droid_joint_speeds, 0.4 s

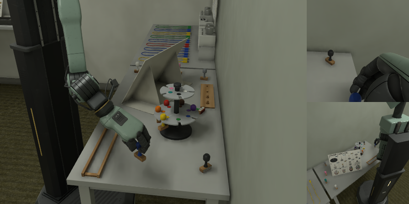R joints 41 10 108 34 -92 -17, 537 -204 124, 4 34 -94, 99 -14 0, 17, tips 19 37 148, 31 74 150, 8 74 150, -13 51 68. Torso joints 688. Base. Camera 1007 -879 728, -46 75 -47, 86 52 0

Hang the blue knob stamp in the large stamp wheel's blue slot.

[-0.19, 0.08, -0.11, 0.09, -0.09, -0.17, 0.98, 0.000, 0.000, 0.000, -0.001, 0.002, 0.003, 0.000, 0.000, 0.000, 0.000, 0.003, 0.000, 0.000, 0.000, 0.000, 0.000]
